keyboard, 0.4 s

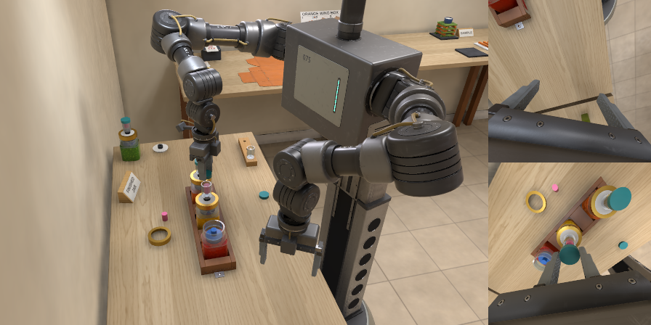R -106 743 1022, 0 100 0, 33 0 94, 36. L 114 740 660, 0 100 0, 96 0 -29, 110. Base. Camera 1832, 1 57 82, 100 -1 0

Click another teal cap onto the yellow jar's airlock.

R> d5 f24 s3 i3 j10 x10
